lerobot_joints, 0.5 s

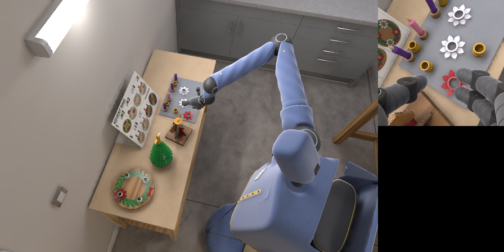R joints 100 63 -116 125 -64 -37 -71, 721 -397 164, 52 -14 -84, -69 -65 -33, 40, tips 0 -32 176, 15 30 178, -15 31 178. Torso joints 814. Base. Camera 244 424 1576, 25 -42 -87, -85 -52 1
{"j1.pos": 100.5, "j2.pos": 62.5, "j3.pos": -116.0, "j4.pos": 125.2, "j5.pos": -63.7, "j6.pos": -37.4, "j7.pos": -71.5, "grip.pos": 26, "thumb_x.pos": 0.0, "thumb_y.pos": -32.0, "thumb_z.pos": 176.5, "index_x.pos": 15.2, "index_y.pos": 30.5, "index_z.pos": 178.1, "middle_x.pos": -15.2, "middle_y.pos": 30.8, "middle_z.pos": 178.4, "t1.pos": 814.0, "forward.pos": 0.0, "left.pos": 0.0, "turn_left.pos": 0.0}

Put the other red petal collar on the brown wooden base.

{"j1.pos": 93.1, "j2.pos": 63.6, "j3.pos": -117.9, "j4.pos": 122.7, "j5.pos": -53.7, "j6.pos": -43.3, "j7.pos": -78.7, "grip.pos": 27, "thumb_x.pos": 0.0, "thumb_y.pos": -32.9, "thumb_z.pos": 176.5, "index_x.pos": 15.2, "index_y.pos": 30.4, "index_z.pos": 178.2, "middle_x.pos": -15.2, "middle_y.pos": 31.0, "middle_z.pos": 178.3, "t1.pos": 814.7, "forward.pos": 0.0, "left.pos": 0.0, "turn_left.pos": 0.0}
